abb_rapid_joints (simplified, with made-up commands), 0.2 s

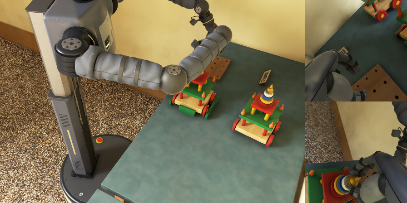R joints 84 7 -85 71 114 -72 -61, 493 102 256, 0 -1 -100, -49 87 -1, 16, tips 14 32 123, 24 65 125, 6 62 124, -10 40 63, -21 40 57. L joints 50 67 -61 94 78 -45 -6, 560 350 152, 0 0 -100, -88 48 0, 40, tips 15 -19 124, 24 -74 125, 7 -74 125, -10 -40 66, -22 -39 59. Torso joints 782. Base. Camera 447 -990 1101, -10 69 -71, 99 15 0
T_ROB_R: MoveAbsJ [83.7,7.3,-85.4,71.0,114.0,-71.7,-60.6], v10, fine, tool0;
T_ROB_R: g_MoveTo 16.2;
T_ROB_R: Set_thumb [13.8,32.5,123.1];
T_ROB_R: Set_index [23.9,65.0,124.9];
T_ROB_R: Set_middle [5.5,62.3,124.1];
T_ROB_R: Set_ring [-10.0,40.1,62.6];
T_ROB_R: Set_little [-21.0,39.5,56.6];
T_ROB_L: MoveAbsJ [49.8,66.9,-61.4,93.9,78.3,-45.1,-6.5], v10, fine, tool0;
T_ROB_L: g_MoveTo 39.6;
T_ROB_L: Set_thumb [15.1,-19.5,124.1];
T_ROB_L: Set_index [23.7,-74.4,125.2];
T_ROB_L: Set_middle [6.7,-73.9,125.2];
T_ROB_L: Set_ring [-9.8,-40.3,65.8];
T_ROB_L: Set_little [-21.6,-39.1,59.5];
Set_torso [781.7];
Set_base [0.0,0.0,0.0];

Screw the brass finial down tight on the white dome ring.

T_ROB_R: MoveAbsJ [86.3,13.7,-90.1,84.0,105.2,-56.0,-32.3], v300, fine, tool0;
T_ROB_R: g_MoveTo 0.3;
T_ROB_R: Set_thumb [18.9,57.5,113.1];
T_ROB_R: Set_index [21.8,51.0,119.9];
T_ROB_R: Set_middle [5.5,51.3,119.1];
T_ROB_R: Set_ring [-10.0,40.1,59.5];
T_ROB_R: Set_little [-20.0,39.5,54.5];
T_ROB_L: MoveAbsJ [49.8,66.9,-61.4,93.9,78.3,-45.1,-6.4], v10, fine, tool0;
T_ROB_L: g_MoveTo 39.3;
T_ROB_L: Set_thumb [15.2,-19.3,124.1];
T_ROB_L: Set_index [23.6,-74.4,125.2];
T_ROB_L: Set_middle [6.6,-74.1,125.2];
T_ROB_L: Set_ring [-9.9,-40.8,65.7];
T_ROB_L: Set_little [-20.6,-39.1,59.1];
Set_base [-0.1,0.0,0.0];
